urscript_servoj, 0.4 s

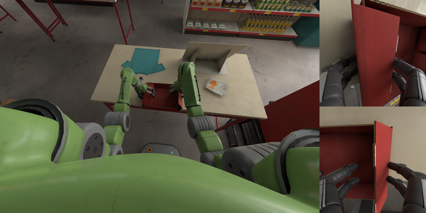R joints -14 0 53 51 135 131 -126, 526 -74 81, 0 5 -100, 4 -100 -6, 65, tips 18 -40 142, 18 41 141, -18 41 141, -18 -40 141. L joints 8 -8 62 37 65 -115 122, 515 143 34, 0 -45 -89, 0 -89 45, 74, tips 18 45 147, 18 -45 147, -18 -45 147, -18 44 147. Torso joints 744. Base. Camera 90 7 768, 42 5 -91, 11 -99 0
servoj([-0.2410, 0.0016, 0.9270, 0.8967, 2.3647, 2.2882, -2.1905]) # right
rq_move(124) # right
set_thumb([0.018, -0.040, 0.142]) # right
set_index([0.018, 0.041, 0.141]) # right
set_middle([-0.018, 0.041, 0.141]) # right
set_ring([-0.018, -0.040, 0.141]) # right
servoj([0.1339, -0.1427, 1.0747, 0.6470, 1.1266, -2.0039, 2.1215]) # left
rq_move(106) # left
set_thumb([0.018, 0.045, 0.147]) # left
set_index([0.018, -0.045, 0.147]) # left
set_middle([-0.018, -0.045, 0.147]) # left
set_ring([-0.018, 0.044, 0.147]) # left
set_torso([0.744])
set_base([0.000, 0.000, 0.0000])

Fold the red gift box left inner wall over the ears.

servoj([-0.0743, -0.0447, 0.9904, 0.9350, 2.5200, 2.3679, -2.3478]) # right
rq_move(136) # right
set_thumb([0.018, -0.035, 0.135]) # right
set_index([0.018, 0.040, 0.141]) # right
set_middle([-0.018, 0.040, 0.141]) # right
set_ring([-0.018, -0.033, 0.132]) # right
servoj([0.1396, -0.1317, 1.0474, 0.6375, 1.1369, -1.9849, 2.0944]) # left
rq_move(105) # left
set_thumb([0.019, 0.043, 0.147]) # left
set_index([0.018, -0.047, 0.148]) # left
set_middle([-0.018, -0.054, 0.148]) # left
set_ring([-0.018, 0.045, 0.147]) # left
set_base([0.000, 0.000, 0.0003])
